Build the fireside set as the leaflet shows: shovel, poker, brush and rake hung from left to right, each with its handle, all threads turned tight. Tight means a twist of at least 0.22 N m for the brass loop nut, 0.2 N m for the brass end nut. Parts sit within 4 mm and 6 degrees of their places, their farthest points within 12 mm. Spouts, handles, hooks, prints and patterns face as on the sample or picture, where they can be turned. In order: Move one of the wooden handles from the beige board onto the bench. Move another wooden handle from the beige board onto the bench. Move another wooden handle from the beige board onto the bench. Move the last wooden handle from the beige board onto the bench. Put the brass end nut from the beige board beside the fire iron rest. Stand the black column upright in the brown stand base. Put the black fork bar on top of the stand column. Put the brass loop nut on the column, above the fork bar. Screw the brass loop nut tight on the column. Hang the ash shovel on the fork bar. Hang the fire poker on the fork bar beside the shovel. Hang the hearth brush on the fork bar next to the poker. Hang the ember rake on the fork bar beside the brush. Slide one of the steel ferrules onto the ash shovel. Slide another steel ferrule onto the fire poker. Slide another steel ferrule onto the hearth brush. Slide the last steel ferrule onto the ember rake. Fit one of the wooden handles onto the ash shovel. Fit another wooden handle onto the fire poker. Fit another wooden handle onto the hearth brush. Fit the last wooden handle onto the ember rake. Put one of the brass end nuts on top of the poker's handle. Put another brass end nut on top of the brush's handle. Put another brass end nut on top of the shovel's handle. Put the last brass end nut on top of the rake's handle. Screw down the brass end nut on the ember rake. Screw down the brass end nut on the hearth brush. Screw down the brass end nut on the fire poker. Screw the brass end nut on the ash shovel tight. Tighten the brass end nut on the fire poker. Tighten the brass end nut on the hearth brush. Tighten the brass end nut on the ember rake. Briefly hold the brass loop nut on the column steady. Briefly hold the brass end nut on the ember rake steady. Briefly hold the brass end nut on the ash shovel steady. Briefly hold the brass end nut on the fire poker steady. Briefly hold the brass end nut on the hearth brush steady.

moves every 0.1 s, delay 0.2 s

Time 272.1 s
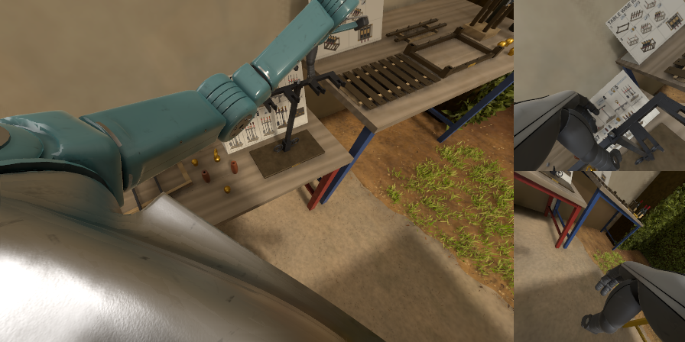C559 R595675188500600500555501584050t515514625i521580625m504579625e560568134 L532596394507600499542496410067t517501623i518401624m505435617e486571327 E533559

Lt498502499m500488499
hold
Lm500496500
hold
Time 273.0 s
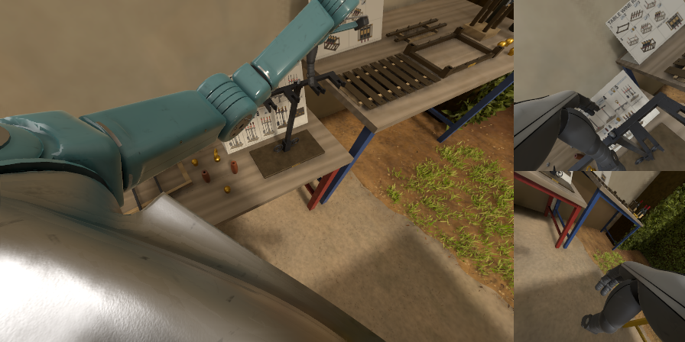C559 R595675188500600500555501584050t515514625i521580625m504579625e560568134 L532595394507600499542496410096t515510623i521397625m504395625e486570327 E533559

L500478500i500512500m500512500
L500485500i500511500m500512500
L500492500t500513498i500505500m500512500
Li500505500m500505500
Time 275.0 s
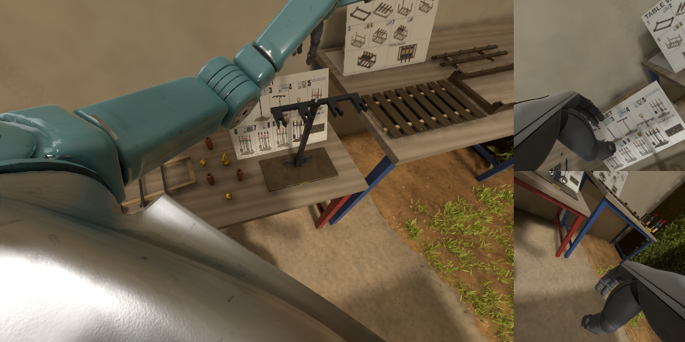C559 R595675188500600500555500584050t515514625i521580625m504579625e560568134 L532583394508600499542496410043t515482624i521425625m504424625e488564329 E533559

B547477561
B539480552
B530485540
B520490527
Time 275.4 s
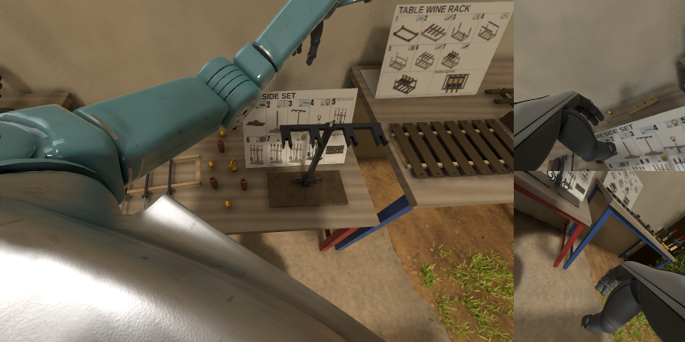C559 R595675188500600499555501584050t515514625i521580625m504579625e560568134 L532584394508600498542495410044t515483624i521424625m504423625e488564329 E533559

B509495512
hold
hold
hold
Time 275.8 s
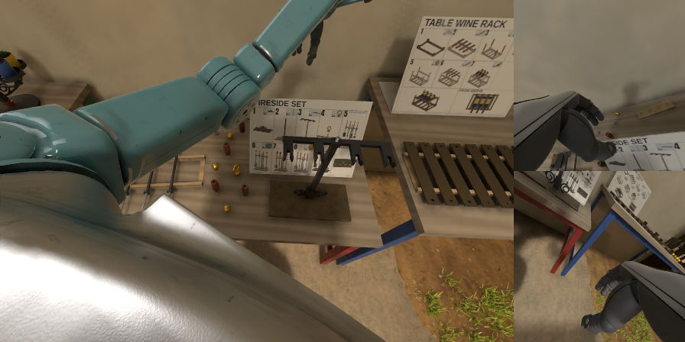C559 R595675188500600499555501584050t515514625i521580625m504579625e560568134 L532584394507600498542495410044t515483624i521424625m504423625e487564328 E533559

hold
hold
hold
hold
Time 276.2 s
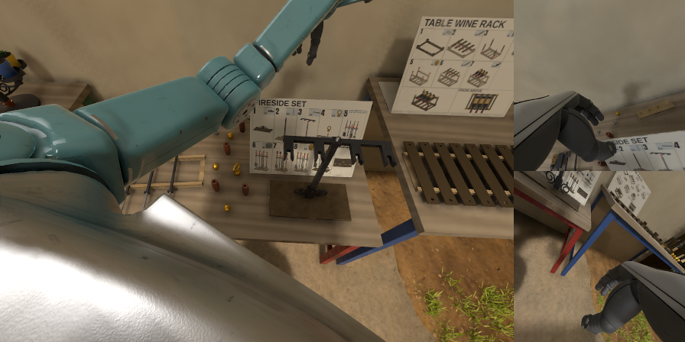C559 R595675188500600499555501584050t515514625i521580625m504579625e560568134 L532584394507600498542495410044t515483624i521424625m504423625e488564329 E533559

hold
L494508498500498500500
L487517495500496500500
L479528492500494501500
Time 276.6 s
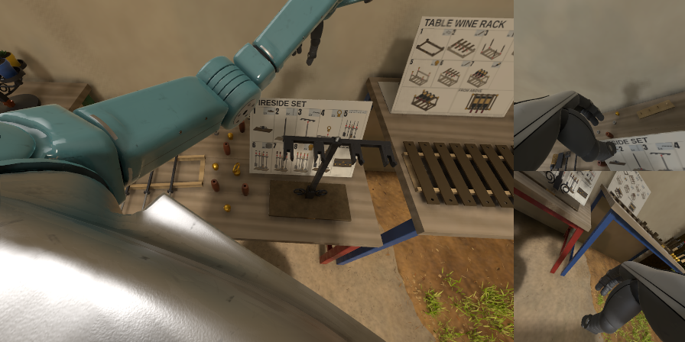C559 R595675188500600500555501584050t515514625i521580625m504579625e560568134 L532584394507600499543496410044t515483624i521424625m504423625e488564329 E533559

L474535489500493501500
L471540488500492501500
L470541488499491501500
L469541488499491502500
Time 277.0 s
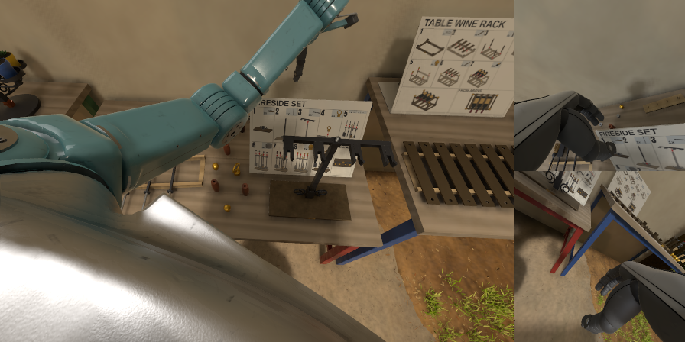C559 R595675188500600500555501584050t515514625i521580625m504579625e560568134 L522596390507600500551496414044t515483624i521424625m504423625e482575327 E533559

L469541488499491502500
L469541488500491502500
L470540488500491501500
L470541489500491501500e477520485
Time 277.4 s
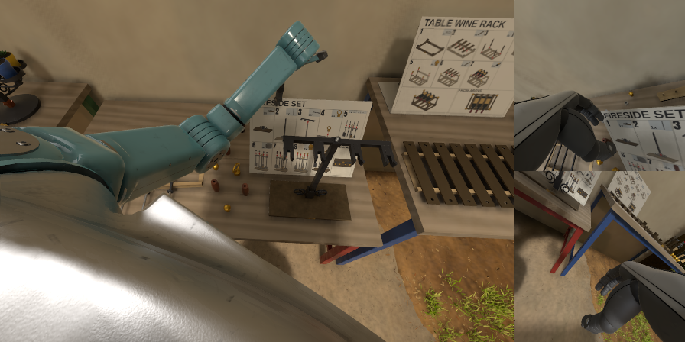C559 R595675188500600500555501584050t515514625i521580625m504579625e560568134 L509614385505600499562497421044t515483624i521424625m504423625e472589321 E533559

L471542491500491501500
L472543494500491501500
L473544496499491502500
L475545494499492502500
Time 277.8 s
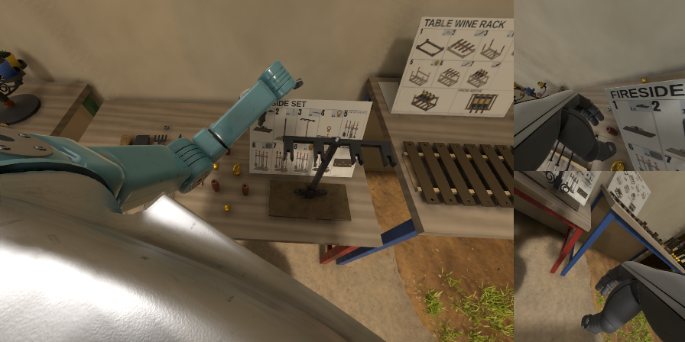C559 R595675188500600500555501584050t515514625i521580625m504579625e560568134 L497632381504600500571498430044t515483624i521424625m504423625e463598314 E533559

L478546490500492501500
L481546484501492501500
L485544479500492501500
L489541476500493501500
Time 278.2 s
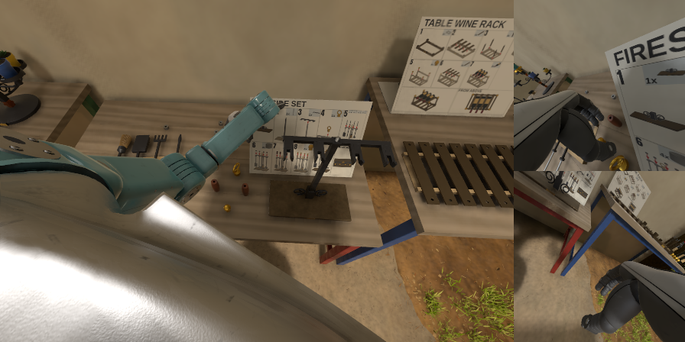C559 R595675188500600500555501584050t515514625i521580625m504579625e560568134 L486651378502600500580499440044t515483624i521424625m504423625e458603308 E533559

L490538477500493501500e496508485
L493530481500495501500
L495519488500496500500
L498509494500498500500
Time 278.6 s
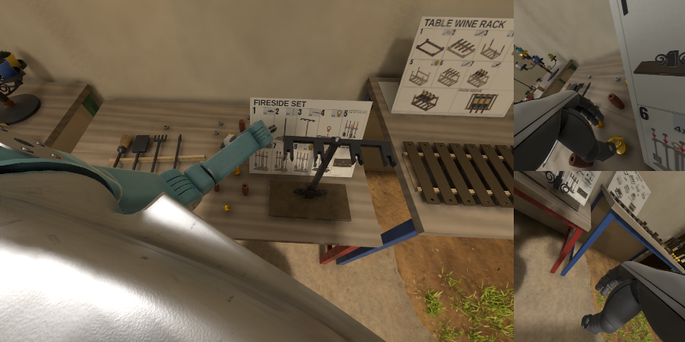C559 R595675188500600500555501584050t515514625i521580625m504579625e560568134 L481668368500600500586500448044t515483624i521424625m504423625e456607300 E533559

L499503498
hold
hold
L500507500
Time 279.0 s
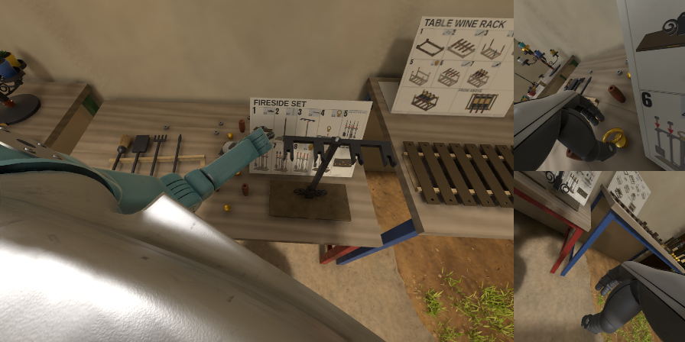C559 R595675188500600500555501584050t515514625i521580625m504579625e560568134 L480672366500600500587500450044t515483624i521424625m504423625e456608298 E533559

L500516500
L500522500
L501524499500499499500
L501523499
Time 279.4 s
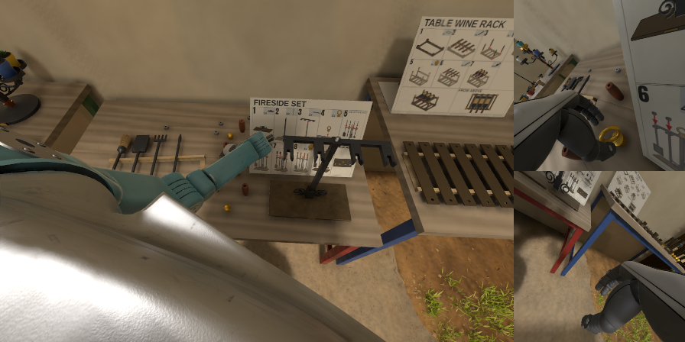C559 R595675188500600500555501584050t515514625i521580625m504579625e560568134 L480676366500600500587500450044t515483624i521424625m504423625e457608298 E533559

L500519500
L500516500
L500513500
L500507500
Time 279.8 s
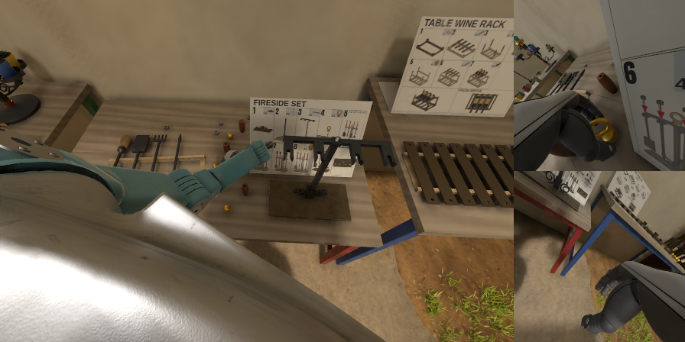C559 R595675188500600500555501584050t515514625i521580625m504579625e560568134 L480685365500600500587500451044t515483624i521424625m504423625e461607300 E533559

hold
hold
L500500500t500497500i500502500m500502500
Lt500494500i500504500m500505500
Li500504500
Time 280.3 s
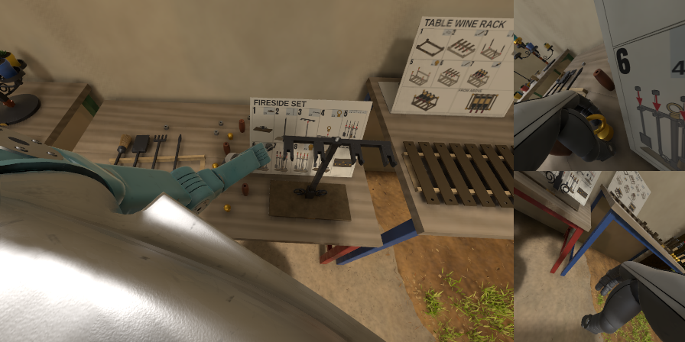C559 R595675188500600500555501584050t515514625i521580625m504579625e560568134 L481688365501600500587499451044t515483624i521424625m504423625e463606301 E533559

Lt500496500i500504500m500505500
Lt500496500i500504500m500505500
Li500504500
Lt500496500i500504500m500505500
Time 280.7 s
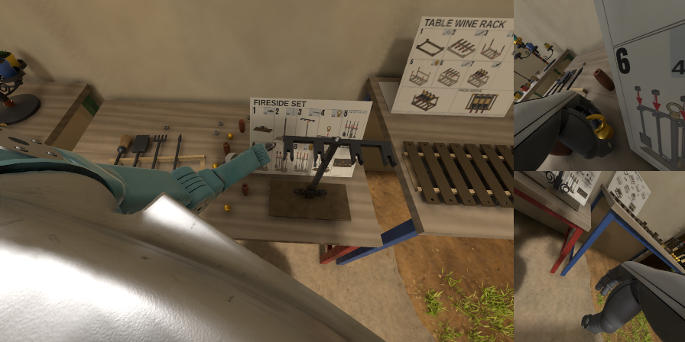C559 R595675188500600500555501584050t515514625i521580625m504579625e560568134 L481688365501600500587499451032t515477624i521429625m504429625e463606301 E533559

Lt500496500i500504500m500505500
Lt500496500i500499500m500505500
Lt500499500m500505500
Lt500497499i500502500m500501500
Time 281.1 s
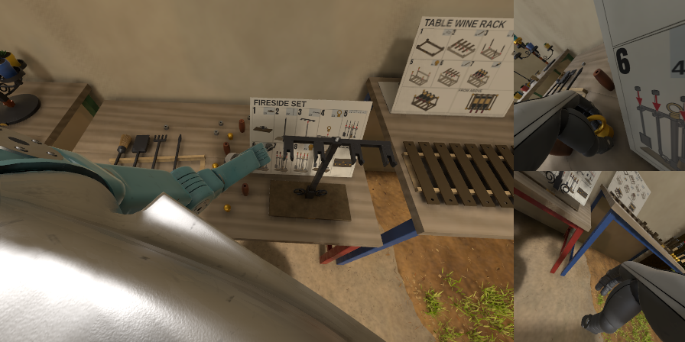C559 R595675188500600500555501584050t515514625i521580625m504579625e560568134 L481688365501600500587499451023t515473624i521433625m504435625e463606301 E533559

Lt500491498i500507499m500502499
Lm500501499
Lm500502499
Lt501490497i500506498m500503498
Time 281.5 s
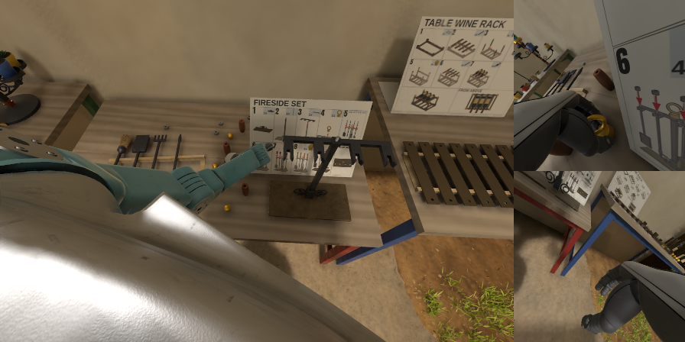C559 R595675188500600500555501584050t515514625i521580625m504579625e560568134 L481688365500600500587499451021t515472624i521434625m504436625e463606301 E533559

Lt501489497i500507498m500504498
hold
L500498500t501488497i499508498m500505498
L500491500
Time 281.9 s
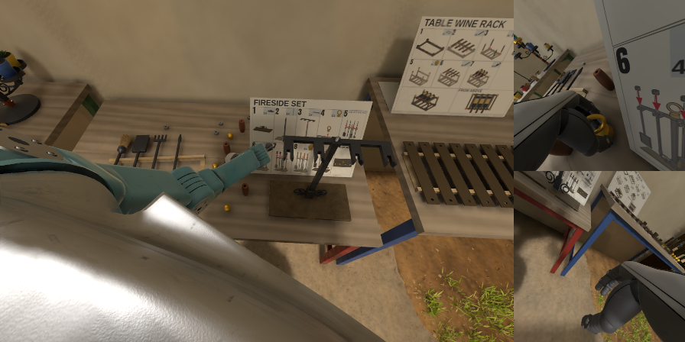C559 R595675188500600500555501584050t515514625i521580625m504579625e560568134 L481688365500600500587500451020t515471624i521435625m504436625e463606301 E533559

L500482501
L501471503500503500500
L503462506500506500500
L505459510500511501500t501486496i500509498m501506499
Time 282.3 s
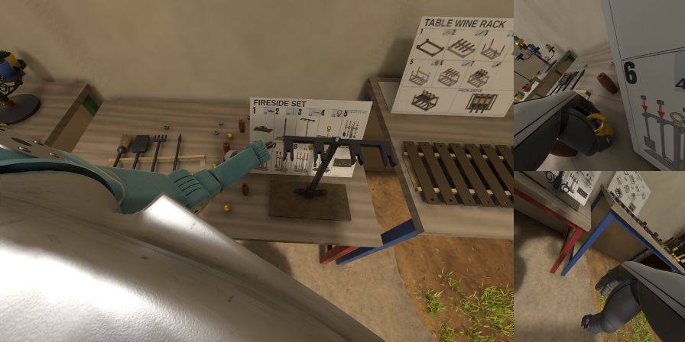C559 R595675188500600500555501584050t515514625i521580625m504579625e560568134 L481683366501600500587499451020t516470624i521435625m503436625e461607300 E533559

L507460514500515501500t501484495i500510497m501506498e483498507
L508460515500516500500t501483495i500511497
L508461516500516500500i499511497
L507463515500515500500
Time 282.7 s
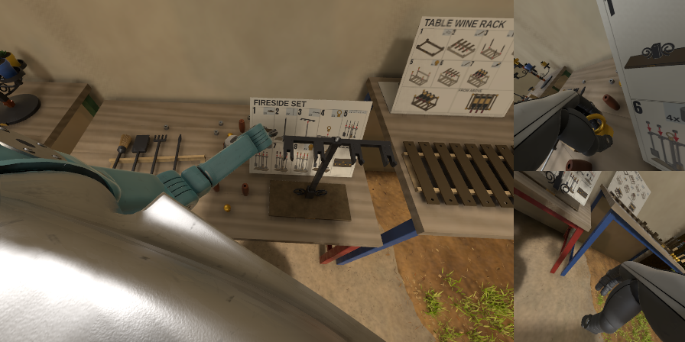C559 R595675188500600500555501584050t515514625i521580625m504579625e560568134 L483666370500600500577500436019t516470624i522435625m504436625e454608299 E533559

L506465514500514500500
L505473511500511500500
L504482508500508500500
L502491504
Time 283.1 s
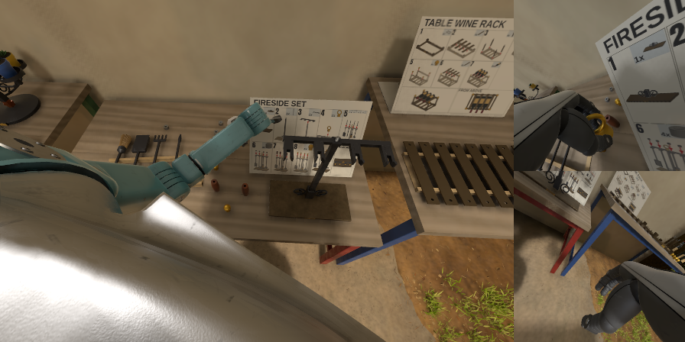C559 R595675188500600500555501584050t515514625i521580625m504579625e560568134 L486650376500600500562500421019t516470624i521435625m504436625e449606304 E533559

hold
L500499500500500500500
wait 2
R500497500 L500497500
R500493500e500494499 L500492500e503494496
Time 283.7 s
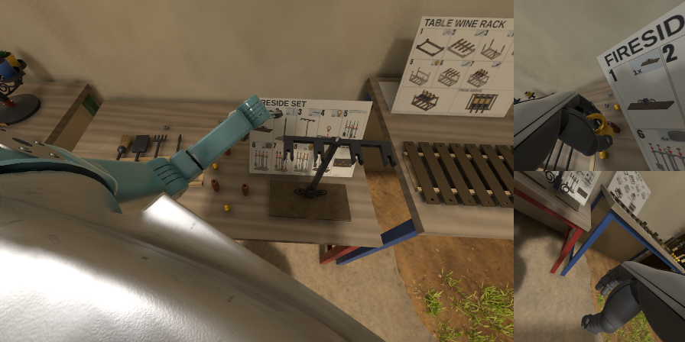C559 R595675188500600500555501584050t515514625i521580625m504579625e560568134 L487647378500600500558500418019t516470624i521435625m504436625e448605306 E533559

R500488500e500489499 L500487500e506488494
R500484500e499485498 L500483499e507483493
R500480500e499482497 L500479499e507481493
R500475500e499478496 L500475500e507479494
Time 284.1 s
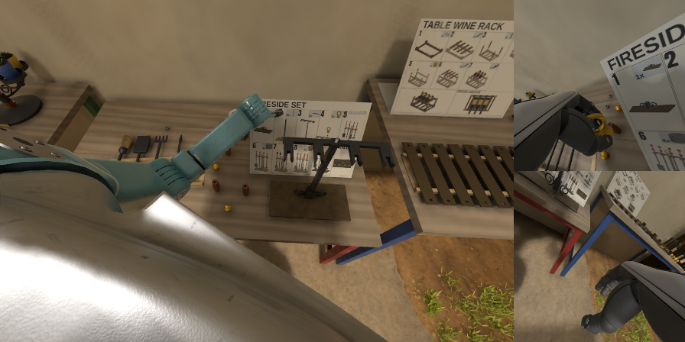C559 R595675189500600500555500584050t515514625i521580625m504579625e560568134 L487646378500600500558500418019t516470624i521435625m504436625e450605305 E533559

R500473500e499476495 L500473501e506478495
R500476500e500478496 L500475500e505478496
R500479500e500481498 L500478500e504478496
R500478500e499480497 L500478500e504478496
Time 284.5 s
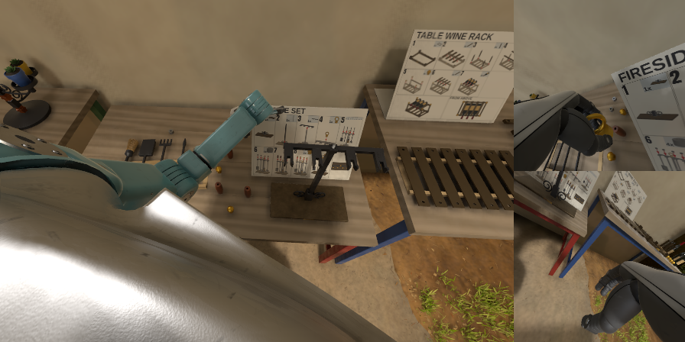C559 R597674191500600499555501584050t515514625i521580625m504579625e561568135 L488645381500600500558500418019t516470624i521435625m504436625e454605305 E533559

R500479500e500480498 L500479500e504478496
R500479500e500480498 L500478500e503478497
R500479500e500480498 L500478500e503478497
R500479500e500480498 L500479500e503478497
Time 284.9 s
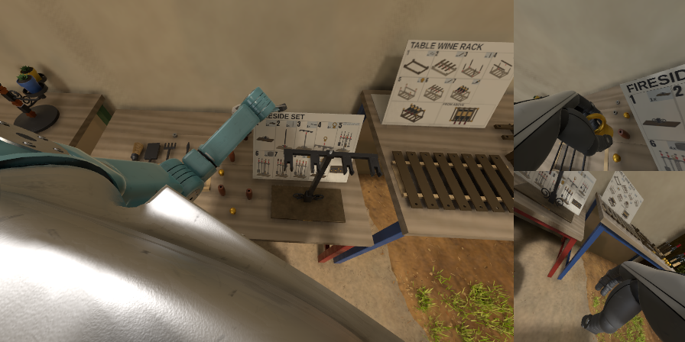C559 R598673193500600500555501584050t515514625i521580625m504579625e562569136 L490645383500600500558500418019t516470624i521435625m504436625e457605305 E533559

R500479500e500480498 L501479500e503478497
R500480500e499481499 L500479500e503479497
R500481500e499481499 L500480500e503479497
R500480499e500480499 L500480500e503479497
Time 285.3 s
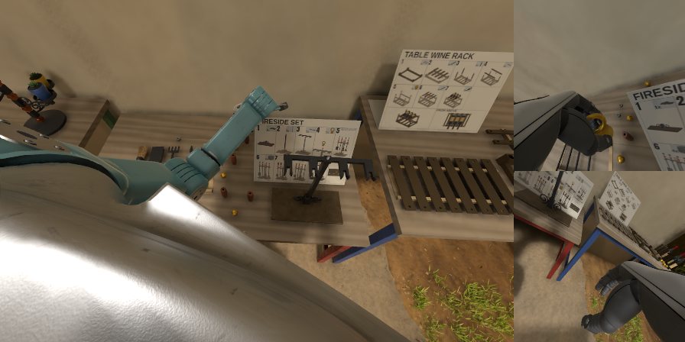C559 R599674195500600500555501584050t515514625i521580625m504579625e563569136 L491645384500600500558500418019t516470624i521435625m504436625e460605306 E533559

R500478499e500479498 L500479500e503479497
R500478500e500479498 L500478500e503479497
R500480500e500480499 L500479500e503479497
R500481500e500481499 L500480500e503479497
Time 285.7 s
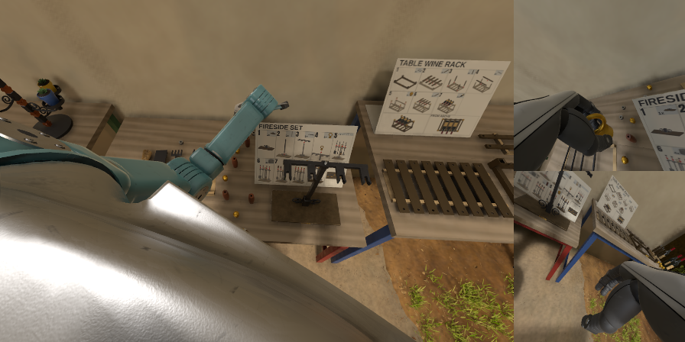C559 R600673196500600500555500584050t515514625i521580625m504579625e564570137 L491645385500600500558500418019t516470624i521435625m504436625e462605306 E533559

R500480500e499481499 L500480500e503479498
R500480500e499481499 L500480499e503479497
R500479500e500480499 L500479500e504479497
R500480500e500480499 L500480500e504479497
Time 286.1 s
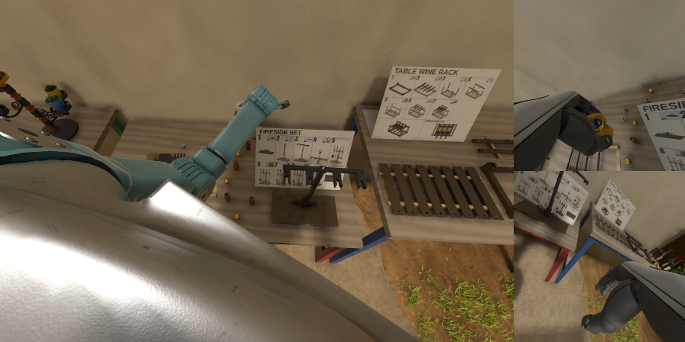C559 R600674197500600499555501584050t515514625i521580625m504579625e564570137 L492645386500600500558500418019t516470624i521435625m504436625e464604306 E533559

R500482500e500481500 L500481500e504479497
R500485500e500484502 L500485500e505479496
R500490500e500489501 L500490500e505485496
R500495500 L500495500e504493497
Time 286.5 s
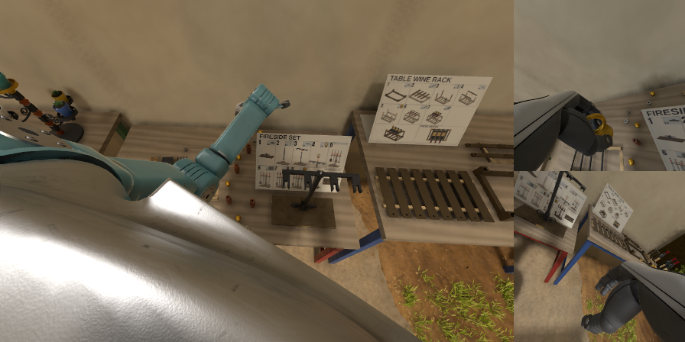C559 R601674197500600499555501584050t515514625i521580625m504579625e565571138 L492646387500600500558500418019t516470624i521435625m504436625e466604305 E533559

L500498499
hold
hold
hold
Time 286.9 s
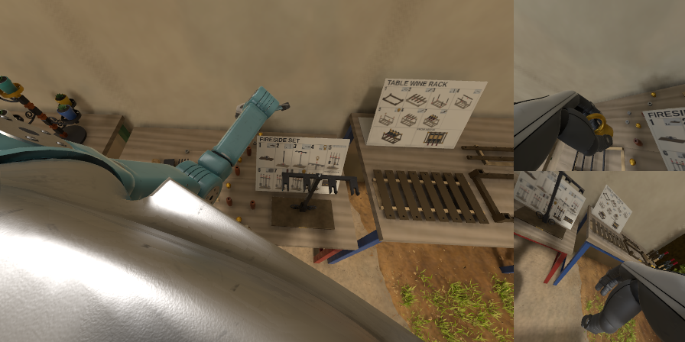C559 R601676198500600500555500584050t515514625i521580625m504579625e565572139 L492648387500600500558500418019t516470624i521435625m504436625e468605304 E533559

B499498498
B497490490
R500500499 B493477478
B488463465
Lt501484495i499511496m501507497 B484452455
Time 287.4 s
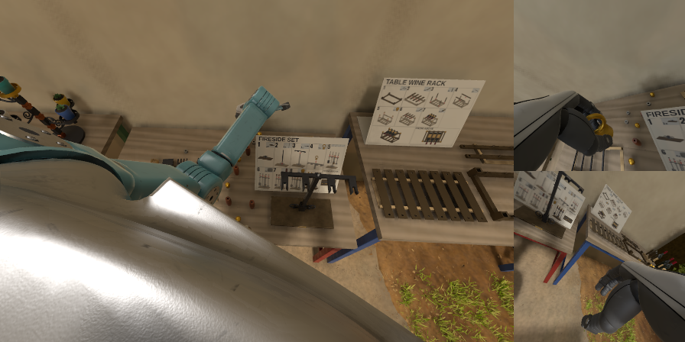C559 R601675197500600499555501584050t515514625i521580625m504579625e566572138 L493648387500600500558500418019t516470624i521435625m504436625e468605303 E533559

B483446449
B482446448
B483450451
B486458459
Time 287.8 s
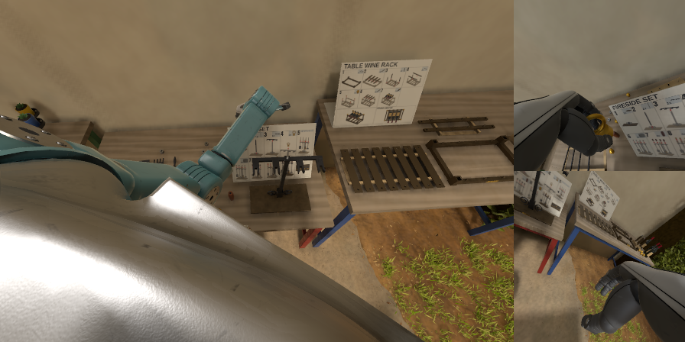C559 R601676198500600500555501584050t515514625i521580625m504579625e564572139 L492647387500600500558500418019t516470624i521435625m504437625e467605304 E533559

B491470471
B495484484
hold
hold
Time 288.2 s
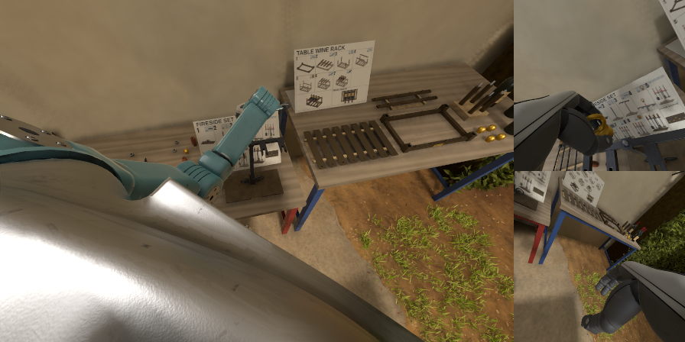C559 R600676198500600500555500584050t515514625i521580625m504579625e564572140 L492647387499600501558501418019t516470624i521436625m504437625e467605305 E533559

hold
hold
hold
hold
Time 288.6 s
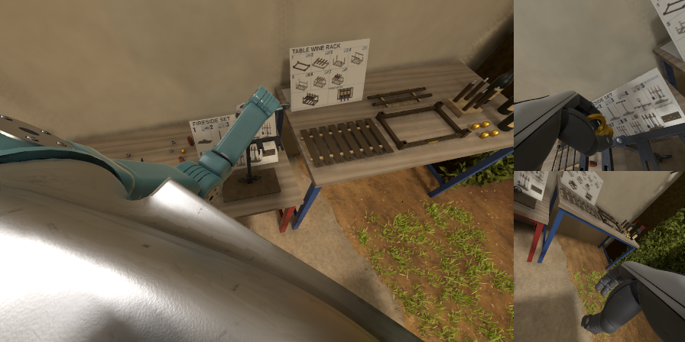C559 R601675197500600499555501584050t515514625i521580625m504579625e565572138 L493648387500600500558500418019t516470624i521435625m504437625e468605303 E533559

hold
hold
hold
hold
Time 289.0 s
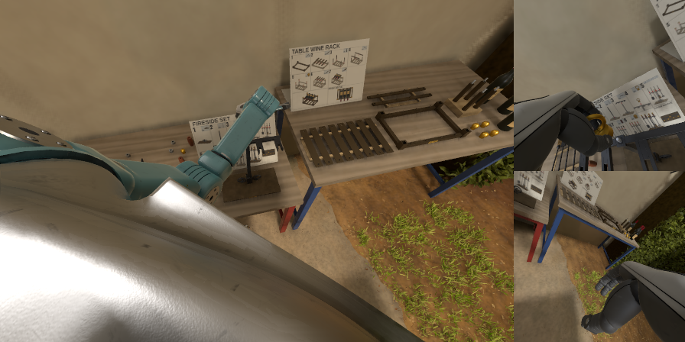C559 R601676198500600500555501584050t515514625i521580625m504579625e565572138 L493648387500600500558500418019t516470624i521436625m504437625e468605304 E533559

L499506499e495500502
L497513499e490500504
L497516499e488500506
L499515500e490499506
